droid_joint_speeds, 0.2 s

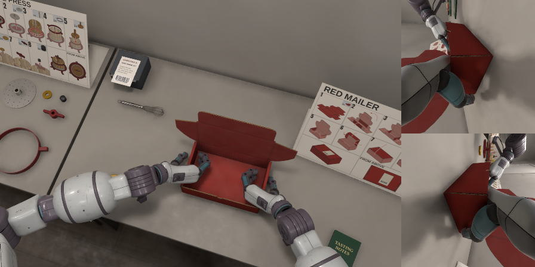R joints 59 51 -55 106 65 -27 -73, 747 -145 837, 79 8 -61, -10 100 0, 34, tips 21 30 153, 30 84 154, 6 84 154. L joints 59 47 -57 112 30 -36 -37, 736 104 839, 77 9 -63, -11 99 1, 34, tips 21 -31 153, 30 -85 154, 6 -84 154. Torso joints 472. Base. Camera 325 -127 2194, 35 16 -92, 35 -94 -3

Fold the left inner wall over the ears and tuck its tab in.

[0.03, 0.10, 0.09, 0.22, -0.05, -0.17, 0.22, 0.72, 0.000, 0.000, 0.000, 0.000, 0.000, 0.000, 0.000, 0.005, 0.002, 0.07, 0.08, 0.04, 0.22, 0.11, -0.21, 0.06, 0.71, 0.000, 0.000, 0.000, 0.000, 0.000, 0.000, 0.000, 0.000, 0.000, 0.001, 0.000, 0.000, 0.00]
